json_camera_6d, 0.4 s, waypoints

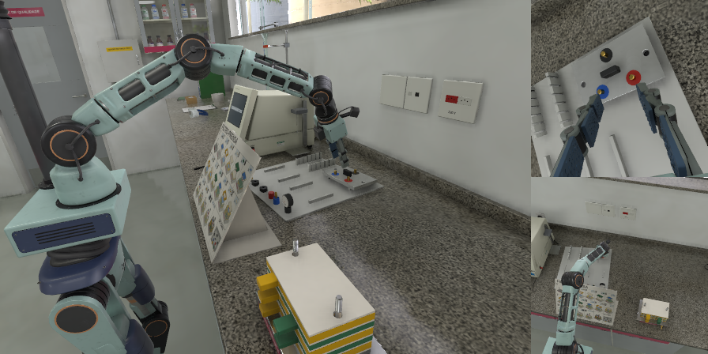R 258 -68 1015, 37 62 69, 35 60 -72, 50. Base. Camera 498, -7 -91 -41
{"arm": {"position": [0.258, -0.068, 1.015], "rotation": [0.860, -0.510, -0.001, 0.353, 0.598, -0.720], "gripper": 0.050}, "base": [0.000, 0.000, 0.000]}

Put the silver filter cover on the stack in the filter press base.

{"arm": {"position": [0.289, -0.050, 1.075], "rotation": [0.754, -0.637, 0.157, 0.463, 0.346, -0.816], "gripper": 0.050}, "base": [0.000, 0.000, 0.000]}
